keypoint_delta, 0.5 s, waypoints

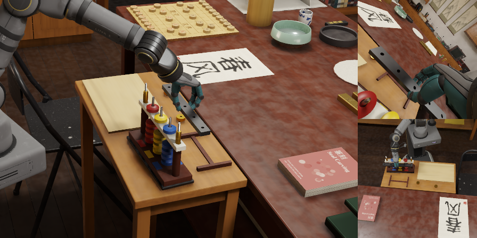R 66 785 1327, 1 100 0, 91 -1 41, 22, tips 13 22 104, 20 56 105, 6 57 105. Base. Camera 944, 3 53 85, 100 -6 0

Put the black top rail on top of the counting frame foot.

R442448474511500505484500494t501511497i499494498m500496498 B500500500
